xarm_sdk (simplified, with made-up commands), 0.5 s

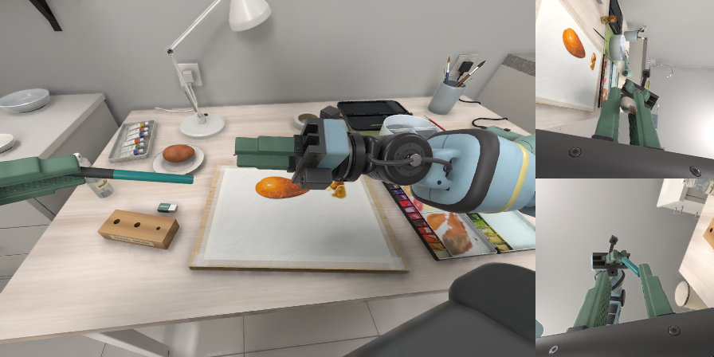R 457 -84 254, 33 94 6, 42 -9 -90, 32. L 477 118 270, 28 -93 -23, -19 -28 94, 11. Base. Head -21 45. Camera 230 -29 437, 66 -25 -71, -36 -93 0
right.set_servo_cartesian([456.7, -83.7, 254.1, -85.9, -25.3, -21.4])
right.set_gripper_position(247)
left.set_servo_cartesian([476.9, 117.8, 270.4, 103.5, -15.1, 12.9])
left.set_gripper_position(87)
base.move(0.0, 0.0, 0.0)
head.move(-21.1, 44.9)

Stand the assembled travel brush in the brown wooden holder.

right.set_servo_cartesian([469.6, -89.2, 252.2, -87.6, -27.9, -25.7])
right.set_gripper_position(252)
left.set_servo_cartesian([487.3, 123.0, 263.6, 109.8, -16.7, 12.3])
left.set_gripper_position(4)
base.move(0.0, 0.1, 0.0)
